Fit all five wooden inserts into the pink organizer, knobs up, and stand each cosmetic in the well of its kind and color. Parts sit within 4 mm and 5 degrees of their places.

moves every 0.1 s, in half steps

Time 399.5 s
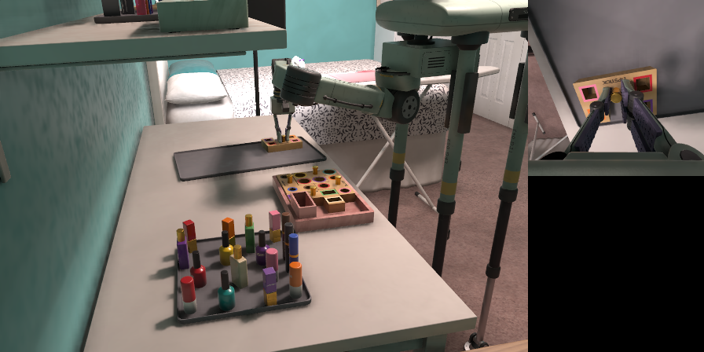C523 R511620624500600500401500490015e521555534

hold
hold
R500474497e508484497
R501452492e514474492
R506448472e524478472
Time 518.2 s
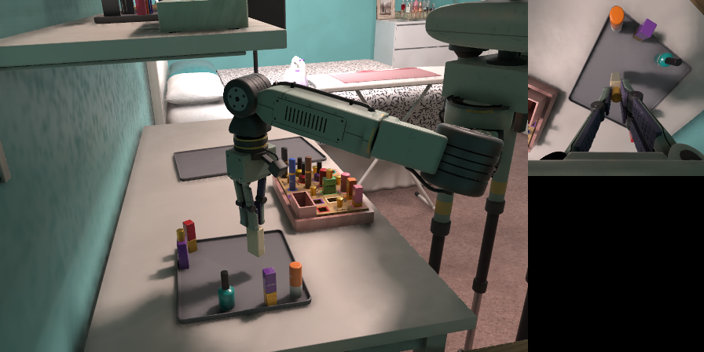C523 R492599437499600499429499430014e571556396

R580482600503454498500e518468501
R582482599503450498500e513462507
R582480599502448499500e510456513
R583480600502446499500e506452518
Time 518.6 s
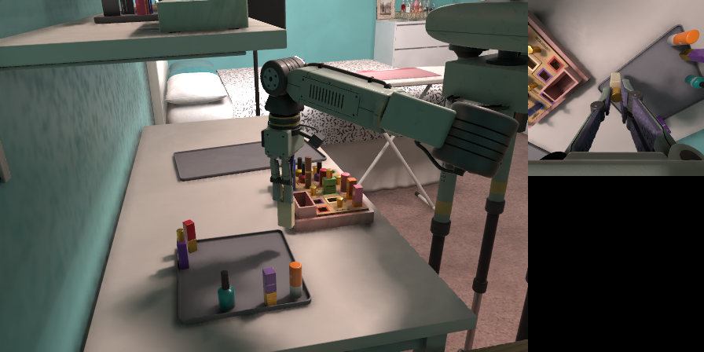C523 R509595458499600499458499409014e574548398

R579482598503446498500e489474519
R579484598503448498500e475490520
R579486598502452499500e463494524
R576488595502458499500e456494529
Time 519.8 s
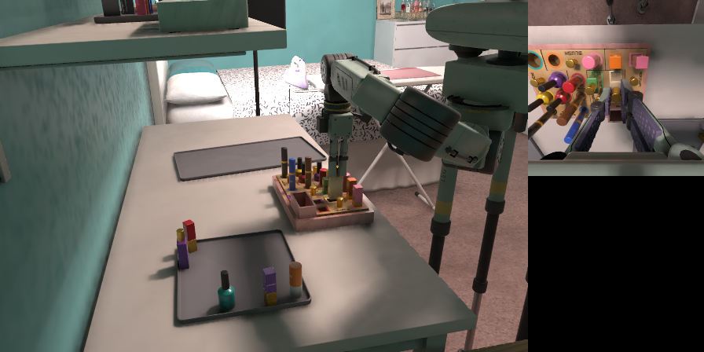C523 R540600497500600500516500401014e558547409

hold
R498500501
R498504501
R498508501
R500510500
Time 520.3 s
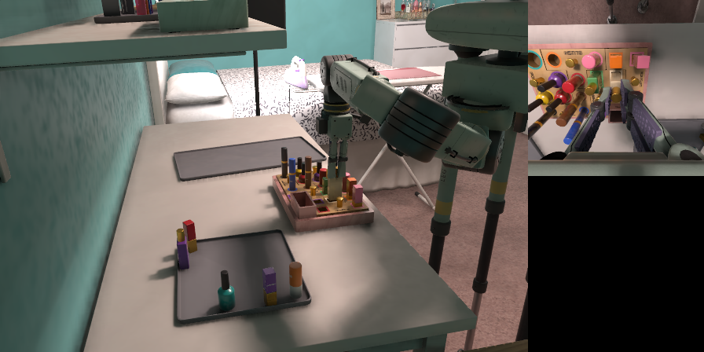C523 R539601498500600500516500401014e557547409

R500510500
R500510500
R500512500
R500512500
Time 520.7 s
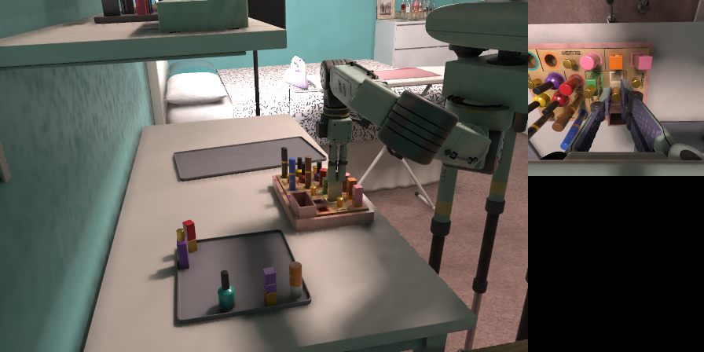C523 R539604498500600500516500401014e557548409

R500510500
R500510500
R502512499
R502512499
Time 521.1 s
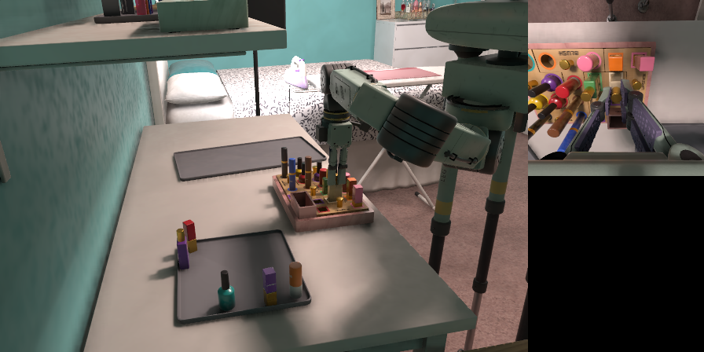C523 R540606497500600500516500401014e557549409

R500510500
hold
hold
R500500500
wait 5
R500500500500500500515
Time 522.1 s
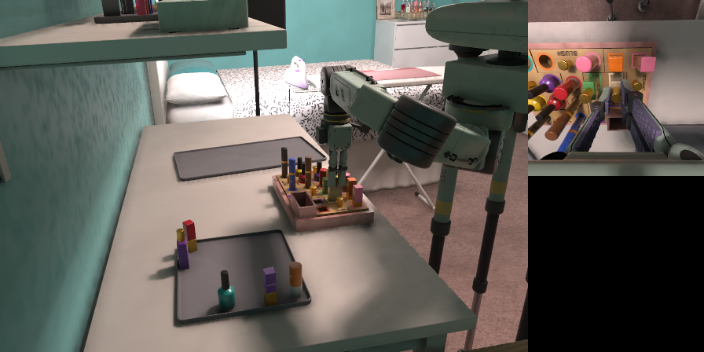C523 R540607498500600500516500401014e556549409

hold
hold
hold
hold
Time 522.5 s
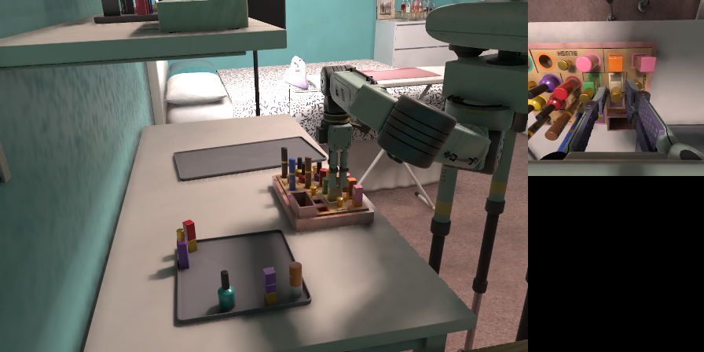C523 R540607498500600500516500401029e556549409

hold
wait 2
R499474498
R498450497501500502500
R492446486
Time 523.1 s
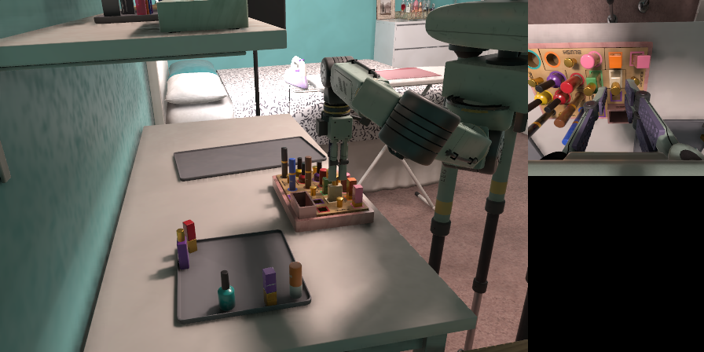C523 R539601497499600500516501401029e557548409

R485460468
R471480439499498498500
R457498415499496498500
R449510398500494500500
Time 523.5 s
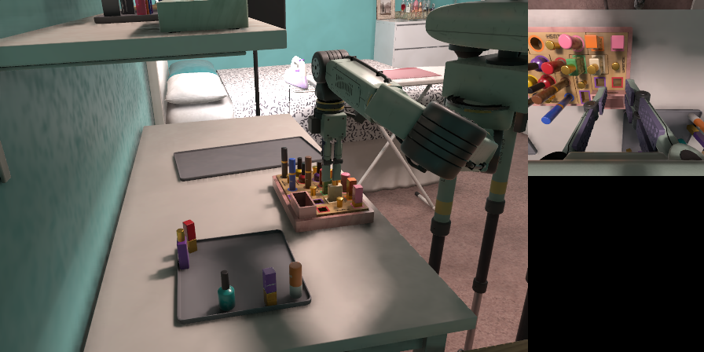C523 R532597483500600500518500402029e564551402

R445512390500494500500e562538449
R444512389498494501500e565518460
R443512387498492501500e567496468
R446512388498492501500e557498476
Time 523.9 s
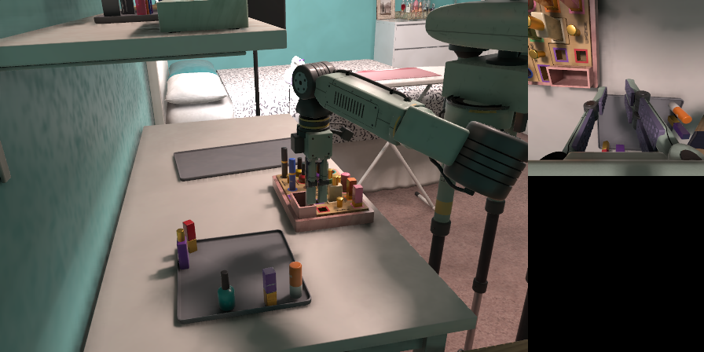C523 R521600460500600501523501403029e578556393

R446512388498494501500e541512481
R442514383498494501500e526524485
R440512384498492501500e519518488
R442514386498492501500e518492497
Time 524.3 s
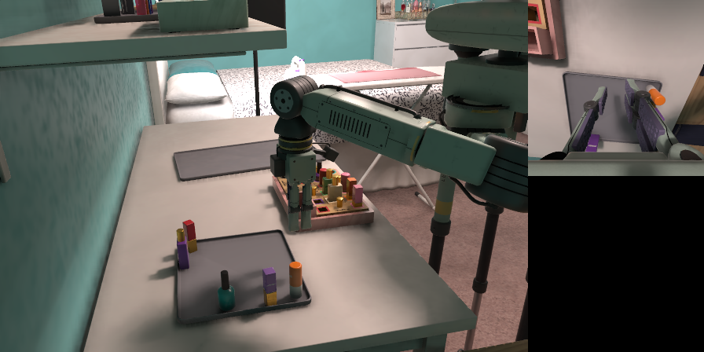C523 R510602436500600502528501404029e585560389

R444514389497494500500e516478501
R445512390497494502500e501492502
R449514398497494502500e493508501
R461516421e488510501
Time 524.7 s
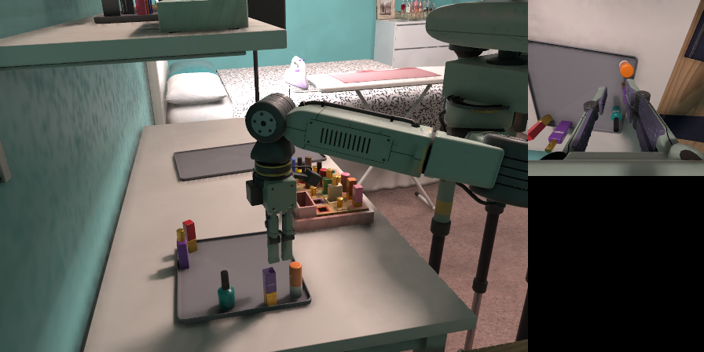C523 R499605414500600501532501405029e585559389

R473512445
R484506472498500501500
R493504491
hold
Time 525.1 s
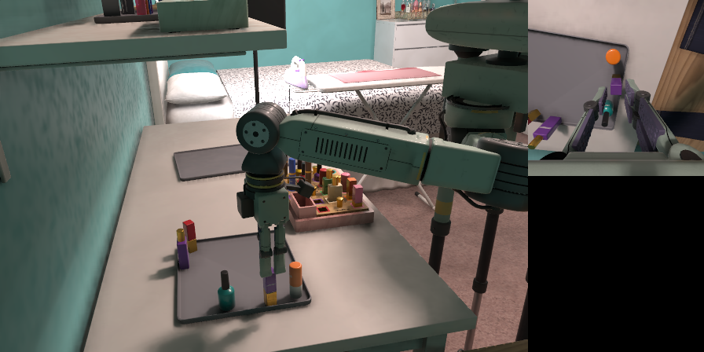C523 R497607409500600501532501405029e584560390

hold
R500516500
R497534500500502500500
R497540500
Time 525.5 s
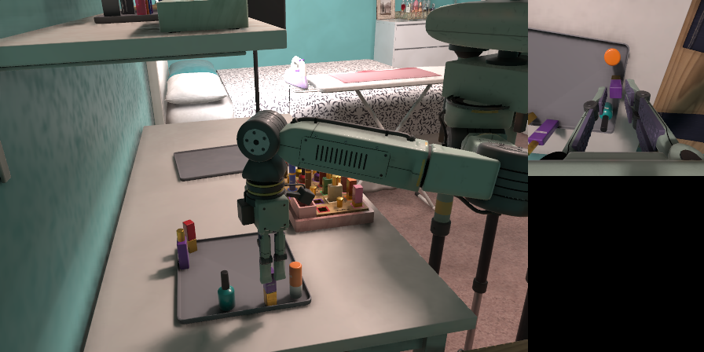C523 R496611408500600500531500405029e584562389

R498532501
R501518502
hold
hold
hold
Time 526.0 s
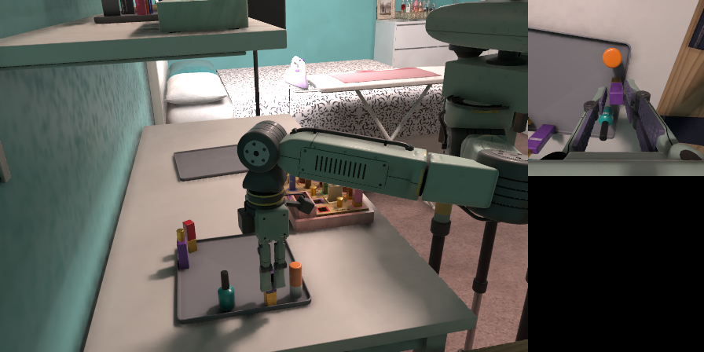C523 R497614409500600500531500405029e584565389

R500500500500500500481
hold
hold
hold
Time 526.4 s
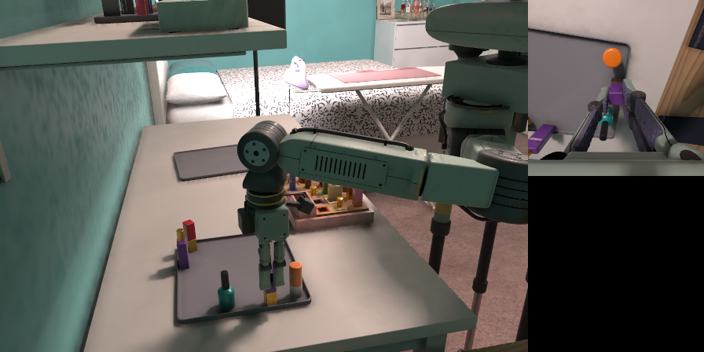C523 R497614409500600500531500405019e584565389

hold
hold
hold
hold
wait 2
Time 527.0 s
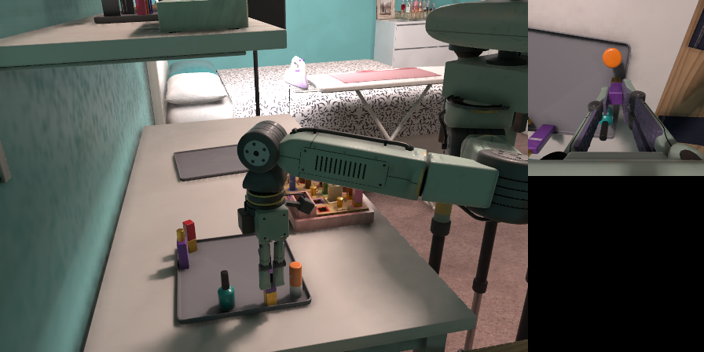C523 R497614409500600500531500405019e584565389

R501474502e502480503
R503452508
R511448527
R519464554500502500500
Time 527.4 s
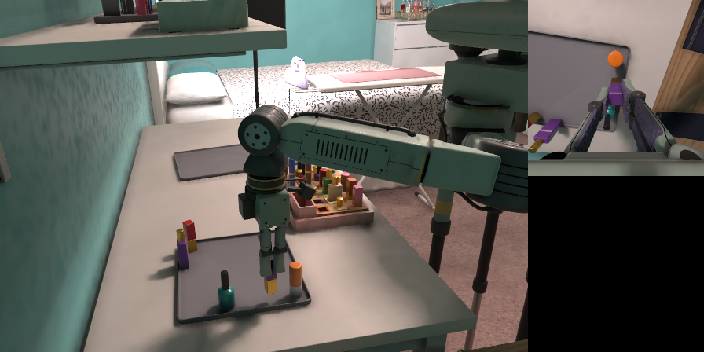C523 R498607411500600500531500405019e584560389

R531474582
R541478608500504500500e502476506
R545482617500506500500e495474509
R546484621502506499500e487474513
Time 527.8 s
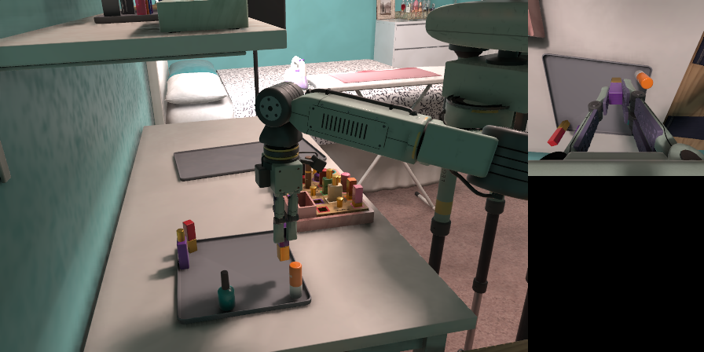C523 R505602431499600499528499404019e585556391

R545484620503506498500
R546482621502506499500
R545482620502506499500
R546484621502506499500e459468532
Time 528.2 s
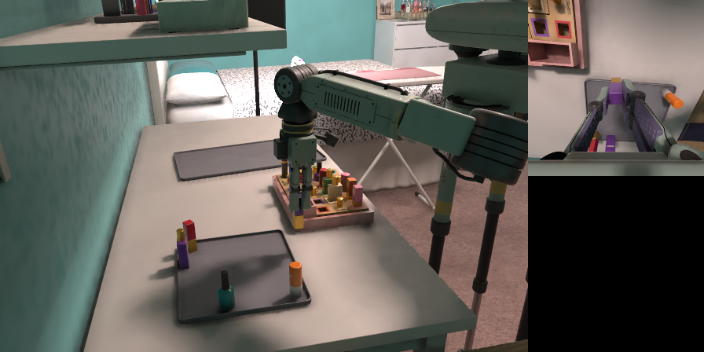C523 R514599456499600499524499403019e579551395

R546484621502506499500e454462538
R545482620502506499500e445470543
R542484617e431496541
R539490609502504499500e429502545
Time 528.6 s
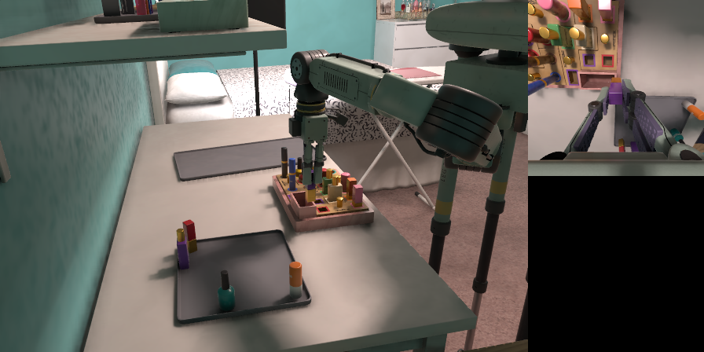C523 R523595481500600499521499402019e567545403

R529510584502504499500
R520530555e457516526
R514546535e460544511
R509548521e470544503
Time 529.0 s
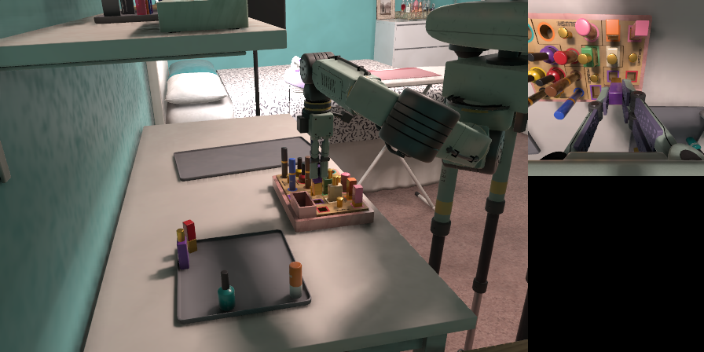C523 R528600494500600499519499402019e556549409

R503530510
hold
R500500500
hold
hold
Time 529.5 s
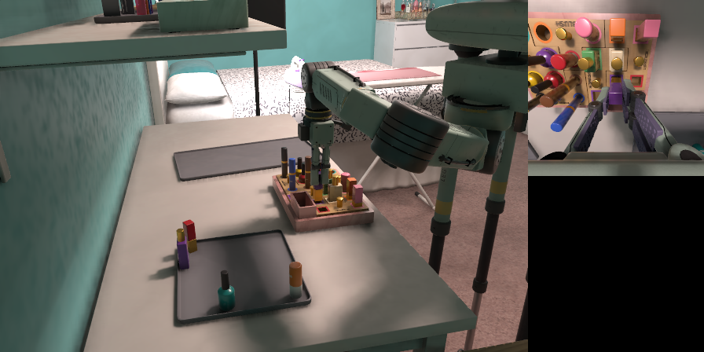C523 R528604496500600500519500402019e554552410

R499502498501500502500
R500504497504500502500
R500508497
R500510500
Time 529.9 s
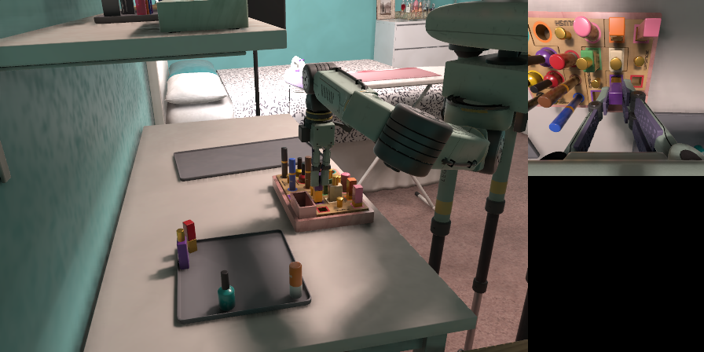C523 R528605495499600502519502402019e555553408

R500512500
R500512500
R500512500
R501512502
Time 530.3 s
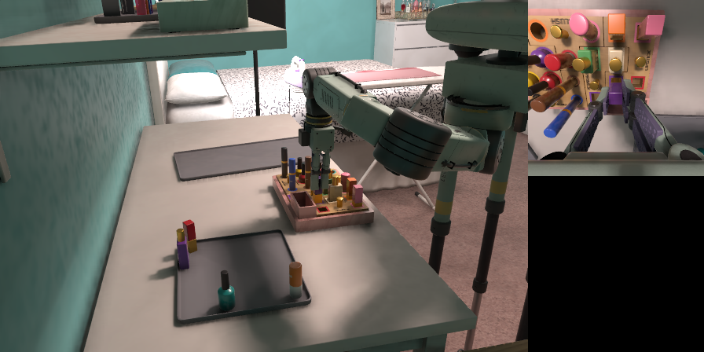C523 R528608495499600502519502402019e555554408

R501512502
R500512500
R499512498
R500510500
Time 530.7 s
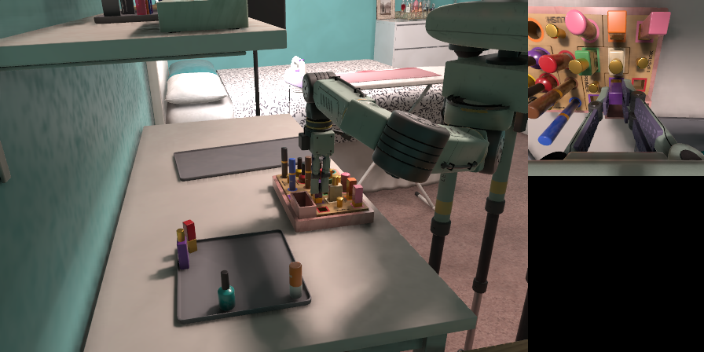C523 R528610495499600502519502402019e554555408

R500506500
hold
hold
R500500500500500500510
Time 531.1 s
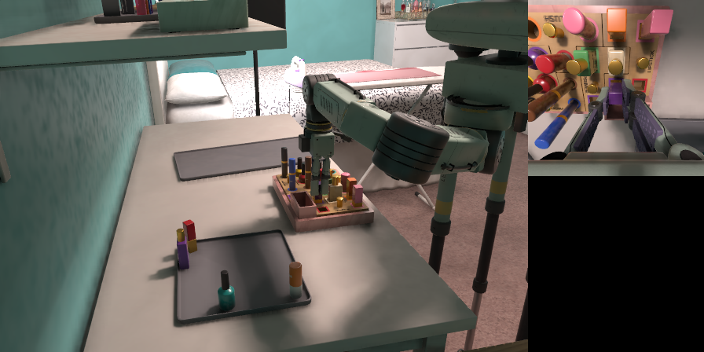C523 R528611495499600502519502402019e554556408

hold
hold
hold
hold
hold
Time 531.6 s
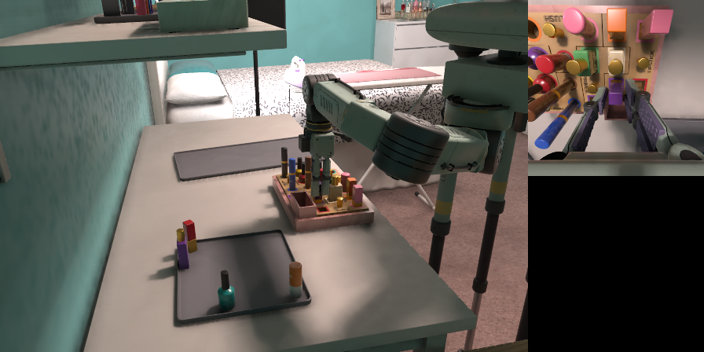C523 R528611495499600501519502402029e554556408

R500472500
R499442498497500500500
R492428496
R484436492499502498500e506470511
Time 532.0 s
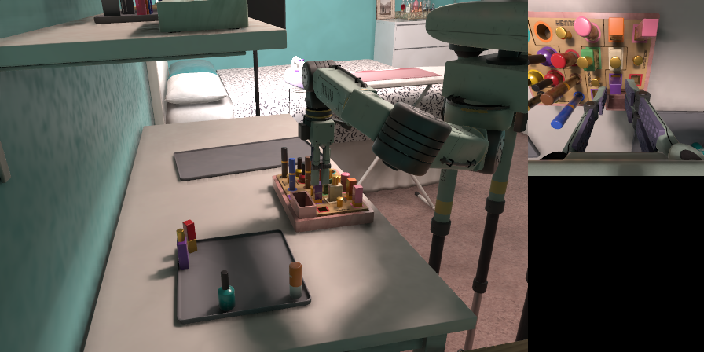C523 R528602495499600500519501402029e555552409

R457462480499512498500
R429488464499522498500
R402506452500536500500
R389514445500546500500e485540497
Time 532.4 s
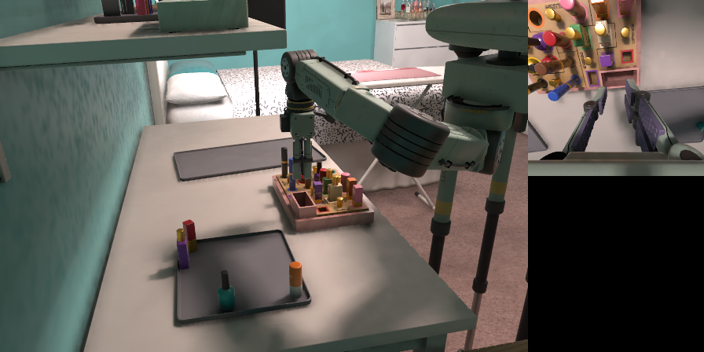C523 R515597488500600501504500400029e554554409

R383516441498552501500e491510505
R382516440498556501500e489500511
R377516439500562503500e478512517
R378518440500562503500e469526522
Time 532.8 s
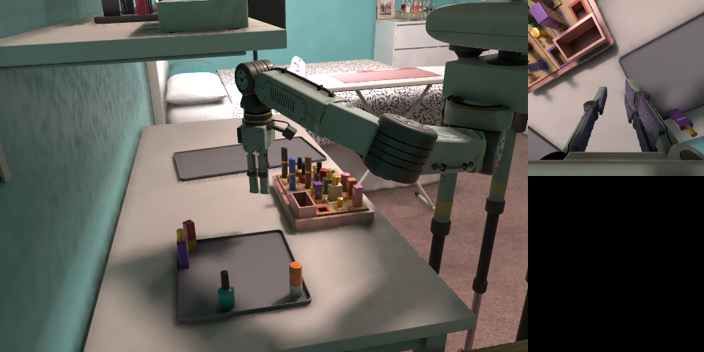C523 R490600476501600501465501406029e550558411

R379518439498560504500e465522530
R381516441498556504500e461520538
R383518441500550503500e457518546
R391518445500542503500e461510551
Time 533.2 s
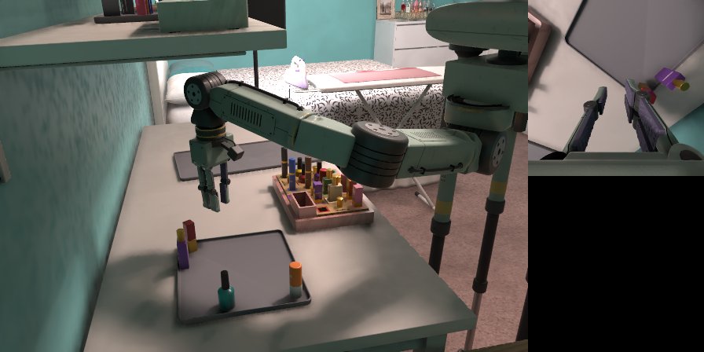C523 R466603463501600501431502428029e542562419

R413518456498530504500
R438514469498518504500
R468510485
hold
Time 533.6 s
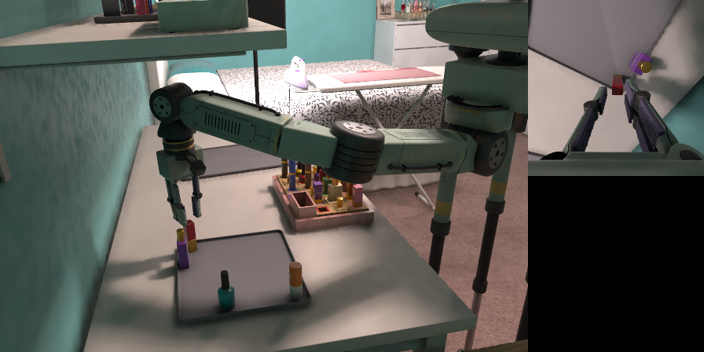C523 R452606456501600501421502439029e536564427

hold
hold
R498518501498502501500
R498534501
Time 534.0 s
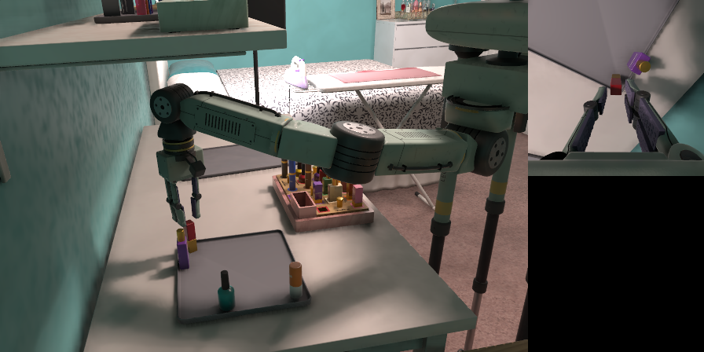C523 R452608456500600500421500439029e536564427

R500540500
R502532499
R500518500
hold
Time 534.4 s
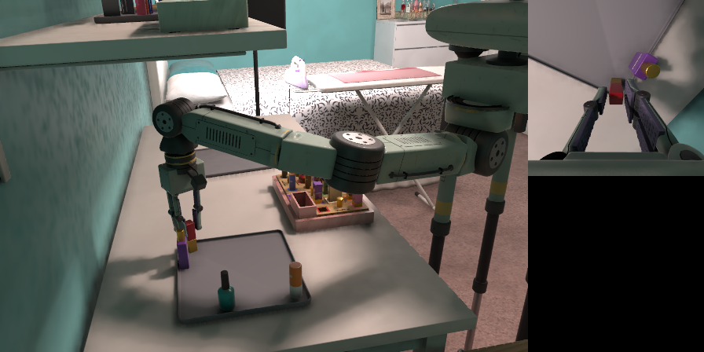C523 R452614456500600500420500439029e536568426

hold
hold
R500500500500500500481
hold
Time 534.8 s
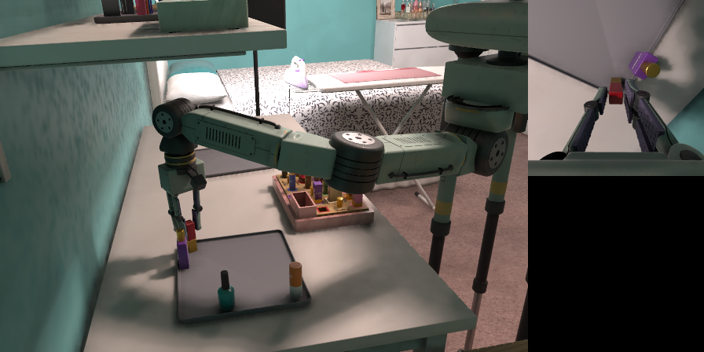C523 R452614456500600500420500440026e536568426

hold
hold
hold
hold
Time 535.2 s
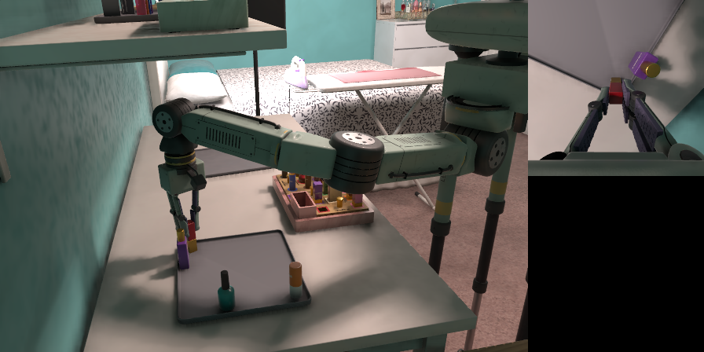C523 R452614456500600500420500440019e536568426

hold
hold
R503474500
R510448503
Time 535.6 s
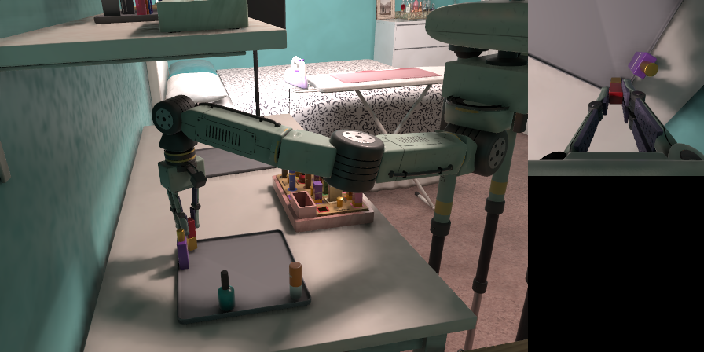C523 R452611456500600500420500440019e536567426

R533444513500504500500e518468484
R560460522500508500500e529476462
R592472530500514500500e544484443
R613476539502518499500e558472437
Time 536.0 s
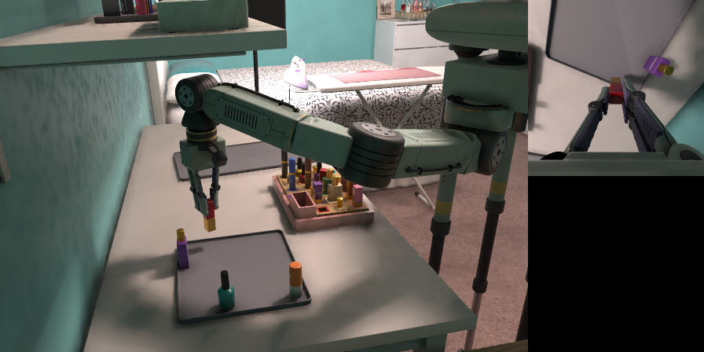C523 R466603462498600500416498445019e542562419

R627478543500522497500e561464442
R631480545502524496500e556470451
R631482545502526496500e550486456
R630480543502528496500e543486467
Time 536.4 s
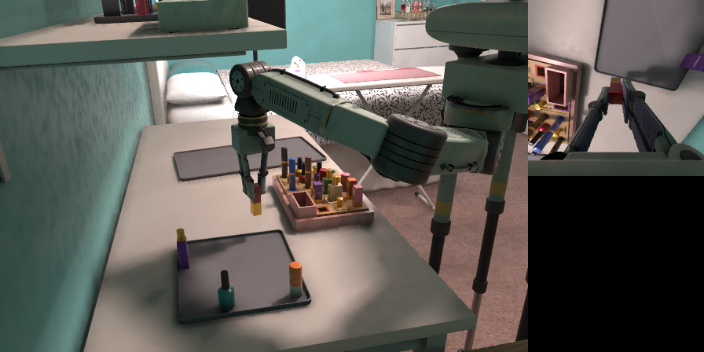C523 R493598471498600500408499461019e554556408

R630478543500528497500e538486473
R628480545500524497500e531490478
R622482542500522497500e523492484
R611488538502518496500e518492491
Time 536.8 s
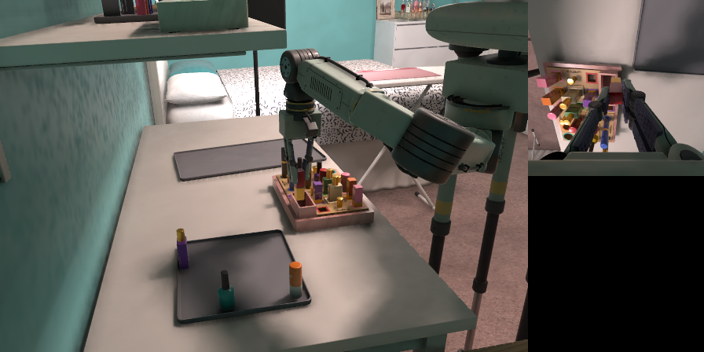C523 R519594480498600500403498477019e561554403

R586508529500514497500e513500490
R559530520500508497500e505510494
R535548513e499520493
R521550507e498522494
